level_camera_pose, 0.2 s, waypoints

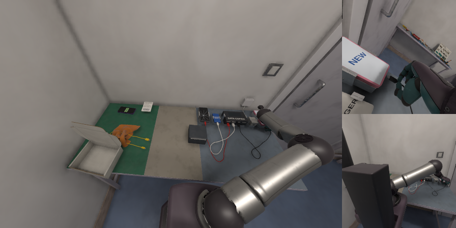R 718 693 476, 18 98 2, 98 -18 -12, 0, tips 17 38 107, 19 52 108, 7 45 62, -10 43 55, -22 43 50. Base. Camera 729, 0 73 68, 100 0 0
R680673369518598502598482488000t500500500i500500500m500500500r500500500l500500500 B500500500

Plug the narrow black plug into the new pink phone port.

R680673371t502513492i503487491m500500499r500499501
